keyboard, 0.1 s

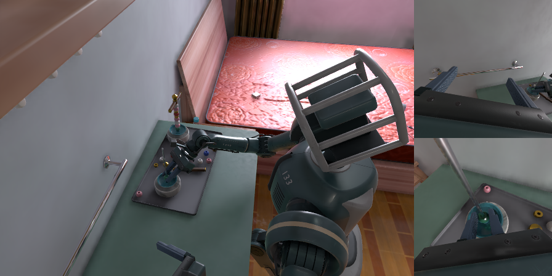R -166 912 764, -67 64 -39, -49 1 87, 25. L -134 611 263, -86 14 49, 51 16 85, 110. Base. Camera 1769, 0 68 74, 100 0 0

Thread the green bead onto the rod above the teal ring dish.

R> z15
